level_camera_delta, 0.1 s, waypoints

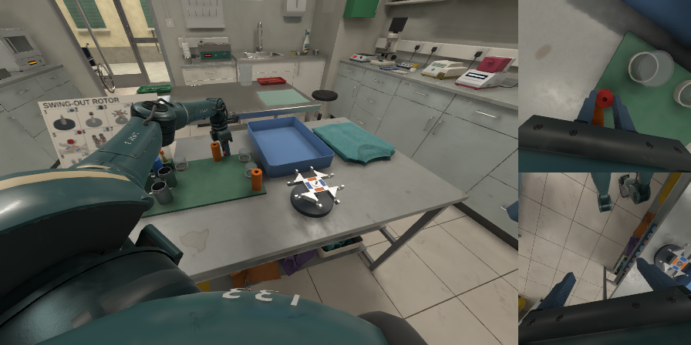R 351 162 86, 0 100 0, -82 0 57, 110. L -151 446 663, 7 100 5, 52 0 -86, 29. Base. Head 35 41. Camera 494, 0 66 76, 100 0 0

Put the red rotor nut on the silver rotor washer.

R500500500 L509460493499498500471 B500500500 E496498
